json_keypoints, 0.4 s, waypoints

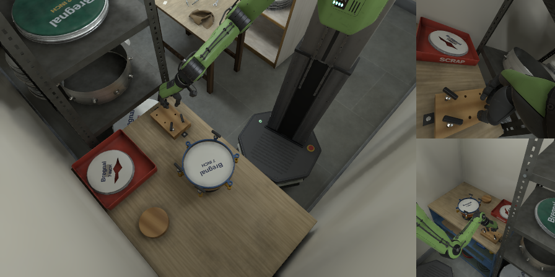R 460 -437 112, -1 2 -100, 57 -82 -3, 22, tips 15 28 124, 24 65 126, 6 65 125, -10 40 66. Base. Camera 941 58 1116, -38 -25 -89, -55 84 0
{"arm": {"points": [461.4, -439.7, 231.9, 447.6, -419.8, 112.5, 471.9, -454.4, 111.3], "thumb": [15.4, 28.0, 124.3], "index": [23.5, 65.3, 125.8], "middle": [6.2, 65.4, 125.2], "ring": [-9.9, 40.4, 65.9]}, "base": [0.0, 0.0, 0.000]}

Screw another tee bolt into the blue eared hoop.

{"arm": {"points": [444.5, -484.3, 196.2, 433.5, -466.7, 76.2, 456.2, -502.0, 76.3], "thumb": [15.5, 28.0, 124.3], "ring": [-9.9, 40.5, 65.7]}, "base": [-0.1, 0.0, 0.000]}
